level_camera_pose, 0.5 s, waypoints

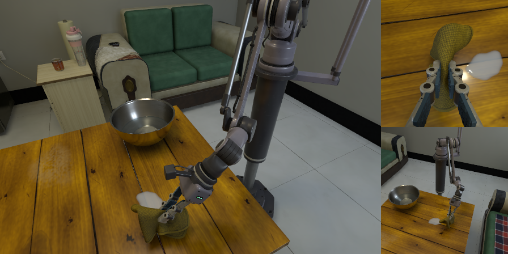R -71 515 316, -65 74 -18, -26 1 96, 9. Camera 1227, 0 60 80, 100 1 0
R482629329435574482474501596009

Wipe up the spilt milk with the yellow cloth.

R481635335434574485479501598005
